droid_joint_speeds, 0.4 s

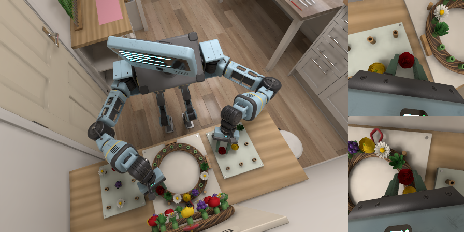R joints 129 30 -74 76 -100 83 20, 696 -161 61, 38 18 -91, 43 -90 0, 36. L joints 121 49 -69 117 -109 81 42, 576 172 48, 52 -24 -82, -42 -91 0, 36. Torso joints 252. Base. Camera 741 -23 910, -43 0 -90, 19 98 -10

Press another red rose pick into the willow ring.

[0.03, -0.01, 0.01, 0.00, 0.01, 0.03, 0.01, 0.57, 0.00, 0.01, 0.00, 0.01, 0.00, -0.01, 0.00, 1.00, 0.000, 0.000, 0.000, 0.000]
